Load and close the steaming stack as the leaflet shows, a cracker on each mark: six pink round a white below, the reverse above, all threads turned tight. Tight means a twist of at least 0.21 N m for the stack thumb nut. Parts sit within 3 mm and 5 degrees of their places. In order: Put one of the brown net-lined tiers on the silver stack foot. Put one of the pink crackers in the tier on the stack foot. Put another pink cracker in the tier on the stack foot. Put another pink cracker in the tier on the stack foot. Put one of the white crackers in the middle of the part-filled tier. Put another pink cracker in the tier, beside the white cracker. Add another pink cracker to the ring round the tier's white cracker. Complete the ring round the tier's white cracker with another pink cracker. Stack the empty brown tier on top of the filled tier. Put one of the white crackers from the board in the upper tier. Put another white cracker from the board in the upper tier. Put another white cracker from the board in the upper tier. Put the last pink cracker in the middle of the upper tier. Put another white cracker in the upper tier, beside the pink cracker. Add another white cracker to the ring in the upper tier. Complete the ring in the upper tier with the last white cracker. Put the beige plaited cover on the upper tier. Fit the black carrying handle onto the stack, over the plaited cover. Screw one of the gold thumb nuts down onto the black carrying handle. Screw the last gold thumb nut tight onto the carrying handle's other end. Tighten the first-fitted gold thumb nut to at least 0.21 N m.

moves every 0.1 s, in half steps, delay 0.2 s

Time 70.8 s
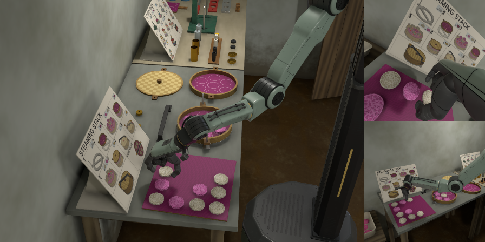C537 R481794552501600500407501536041t520515641i520597642m508552589r487548580e579729597

R499504494499502502500
R502498501
hold
hold
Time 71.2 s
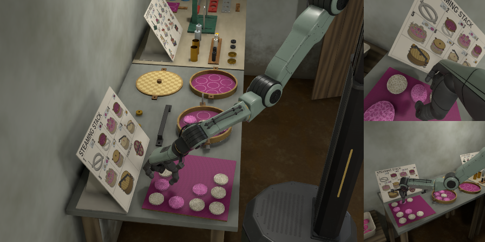C537 R480795549500600500408500539041t520515641i520597642m508552589r487548580e577726594

R500502500
R500512500
R502524501
R502528501
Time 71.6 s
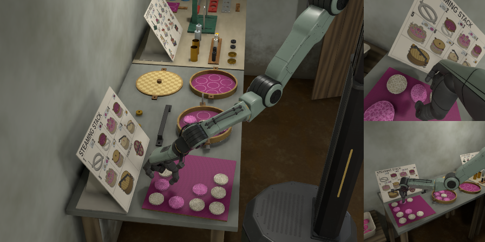C537 R480796549500600500408500539041t520515641i520597642m508552589r487548580e577726594

R500524500t500502497i500498497
R500520500t501505492i501495492
R500516500t501505492i501495492
R500514500t502504492i502496492
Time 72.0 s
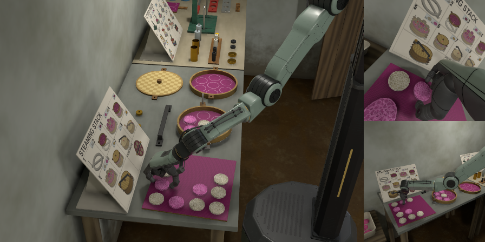C537 R480802549500600500408500539036t520518637i520594639m508552589r487548580e576725593

R500512500t501504495i501496495
Rt500501502i500498501
Rt499503504i500496503m500500497r500500497
Rt499505503i500494502m500500496r500500496
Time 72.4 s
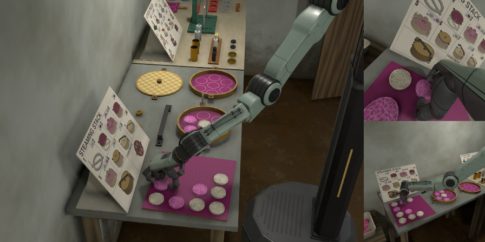C537 R480804549500600500408500539031t521522631i521592632m508552589r487548580e575724592

Rm500500496
Rt500506498i501493498m500500496r500500497
Rm500500496r500500497
R502506504
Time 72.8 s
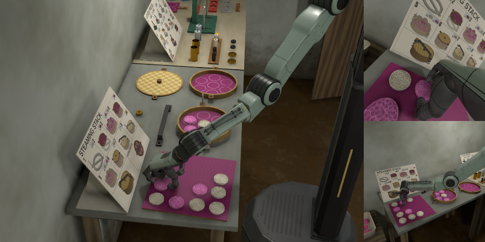C537 R480803549500600499408500539031t521522633i521591634m508552584r487549575e575724592

R503482505m500500496r500501497
R506458512
R508452528500498500500m500500496r500501497
R516460544500494500500
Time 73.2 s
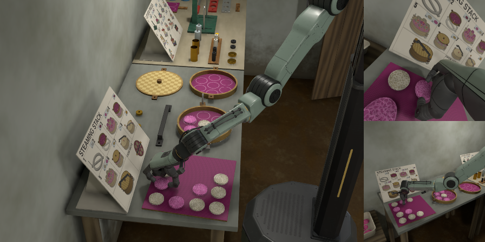C537 R481801549500600500408500539031t521522633i521591633m508553580r487549572e576725593

R519466552500494500500m500501497r500501497
R523468560501494498500
R527468571501492498500
R531468582501490498500m500501500r500501499
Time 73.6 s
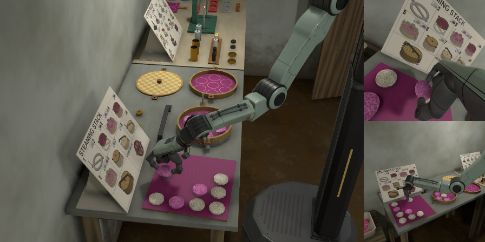C537 R485791561500600500406500535031t521522633i521591633m508553576r486551568e585737604

R535468590501490498500
R537470597500490500500
R539474601500488500500
R539480601501488498500
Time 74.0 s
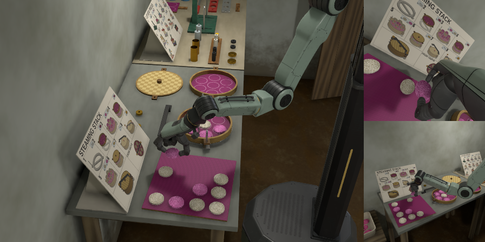C537 R492784580499600499404500528032t521522633i521591633m508554576r486551567e596746617

R539486601501490498500
R537492603501490498500
R537498603501488498500
R539502601501488498500
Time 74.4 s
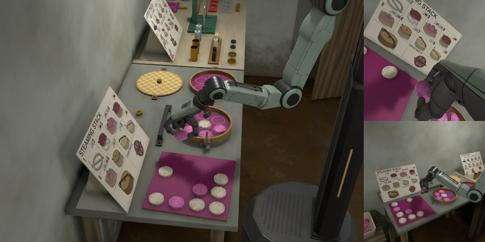C537 R501781602500600499402500520032t521522633i521591633m508554576r486551567e608751629

R539508601501490498500
R539514601501490498500
R538520598502490501500
R537524597502490501500
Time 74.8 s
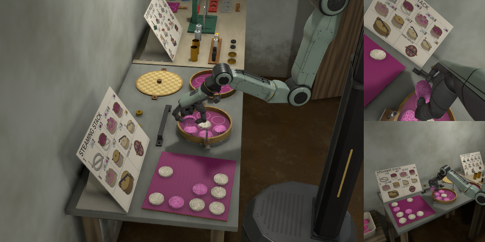C537 R510782624500600499401500511032t521522633i521591633m508554576r486551567e620754636

R537528597501490498500
R535534596501490498500
R535538593500490500500
R532538581502490501500
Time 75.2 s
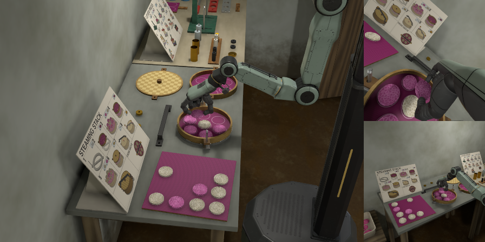C537 R517787643500600499400500503032t521522633i521591633m508554576r486551567e628754638

R523536557503494500500
R513530531
R504516511
hold
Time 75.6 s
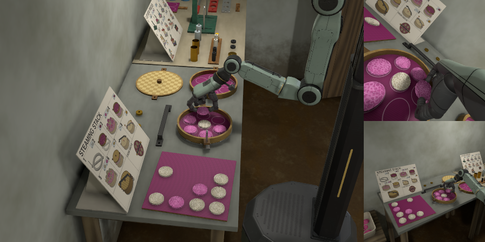C537 R523796659500600500400500497032t521522633i521591633m508554576r486551567e633755637

R500500500
hold
R500504500
R500514497
R501520498
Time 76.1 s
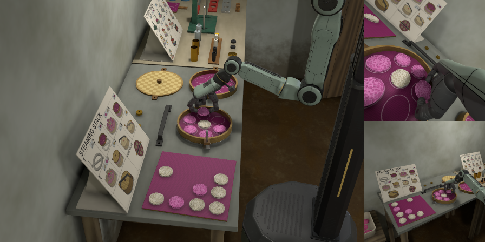C537 R523797659500600500400500498032t521522633i521591633m508554576r486551567e633755637

R500518500500498500500
R500512500t501504499i501497499
R500504500t500501500i500499500
R500496500t500500501i500500501
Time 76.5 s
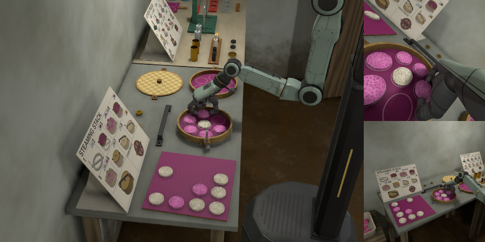C537 R523801659500600500400500497032t521522633i521591633m508554576r486551567e634755637

R500492500t499499502i499500502
R500492500i499501503
Rt497499503i499501503
Rt499498504i499501503m500499502r500499502
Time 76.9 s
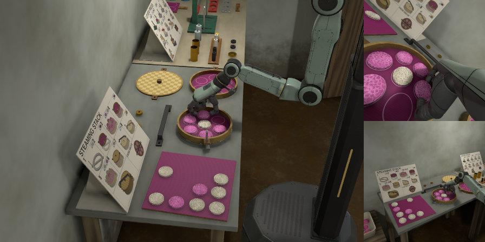C537 R523800659500600500400500497034t520520634i521592635m508554576r486551567e634755637

Rt500498502i499501501m500499506r500498506
Ri500501501m500500507r500497508
R500490497t500497503i499503503m500500507r500499506
R499468494500502500500i499503504m500499505r500500504
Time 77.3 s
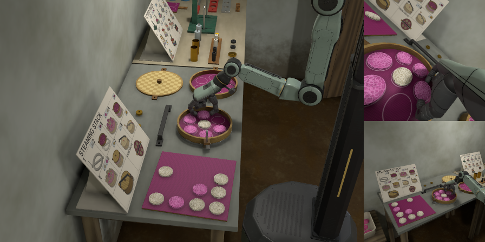C537 R523799659500600500400500497036t519519637i520593638m508553580r487550571e634755637

R498448477500508500500t500499502m500499504r500500503
R497444443500516500500t500499501i500501501m500499503
R497450418500522500500m500500503r500500502
R496458409500524500500t500499501r500500502
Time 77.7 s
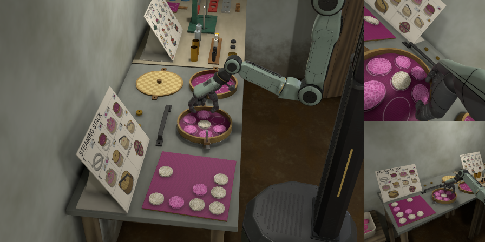C537 R523793657500600500400500500040t519516640i519597642m508552586r487549577e634755637

R495464411498524499500
R494468412498524499500
R492472411498524499500
R493476407500526500500
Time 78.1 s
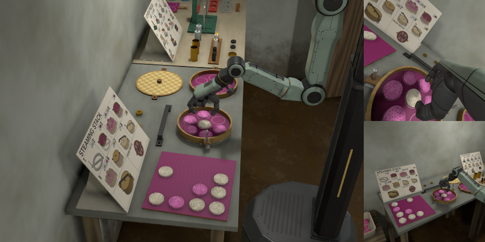C537 R522783638500600501402500517041t519515641i519597642m508552589r487549579e634755638

R496480404500526500500
R496484401498526499500
R494488397498528499500
R492494393498530499500
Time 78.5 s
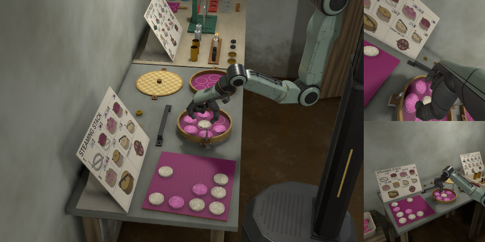C537 R521778618500600501407499537041t519515641i519597642m508552589r487549580e626754635

R493500391498530499500
R494504390498528499500
R495510392498528499500
R494516394498530499500
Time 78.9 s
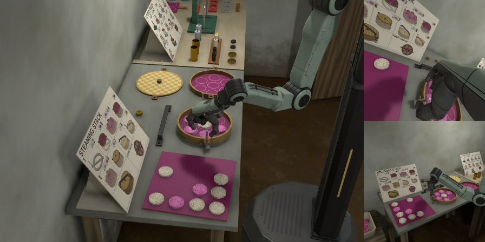C537 R519777591500600501419499559041t519515641i519597642m508552589r487549580e610751621

R494522394498530499500
R494524400498526499500
R495526411497524500500
R496528419499522502500
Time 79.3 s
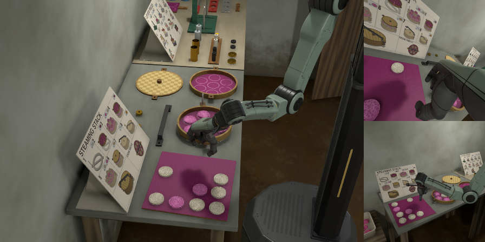C537 R518780570500600501433500574041t519515641i519597642m508552589r487549580e602745608

R496528429500518500500
R497528438498516499500
R497528443497516500500
R499534458497512500500
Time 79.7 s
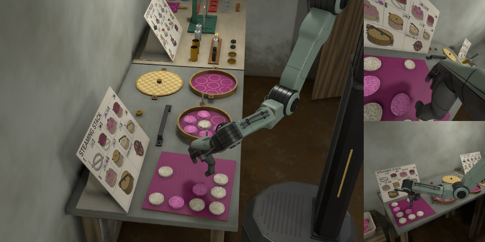C537 R517786552500600501447499585041t519515641i519597642m508552589r487549580e594735593

R499540476498506499500
R500530490
R500512497
hold
